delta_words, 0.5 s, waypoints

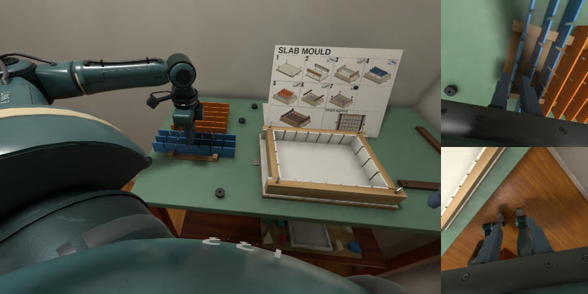R 368 274 131, 0 100 -1, 77 0 -64, 41. L -92 394 426, 0 100 0, 10 0 100, 17. Base. Head 40 46. Camera 484, 0 72 70, 100 0 0

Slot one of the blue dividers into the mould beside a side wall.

R right 0 tipaway 0 L down 43 tipaway 0
